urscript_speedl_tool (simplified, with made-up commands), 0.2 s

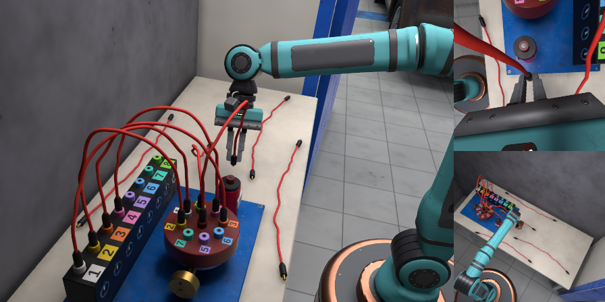R 59 562 806, -4 93 -38, -100 -1 9, 14. Base. Camera 704, 4 56 83, 100 -7 0

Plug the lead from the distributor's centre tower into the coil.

speedl(in_tool([0.118, -0.003, -0.020, -0.16, 0.60, 0.26]), a=5)
rq_move(255)
set_base([0.000, 0.000, 0.00])
